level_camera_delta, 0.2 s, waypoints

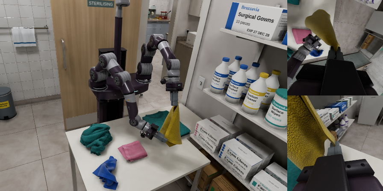R 221 819 939, 89 32 -34, -36 0 -93, 4. L 239 576 977, 13 90 -42, 46 -43 -78, 7. Base. Camera 1815, 5 48 87, 99 -10 0

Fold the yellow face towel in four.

R500500500500500500496 L500500500500500500499 B500500500
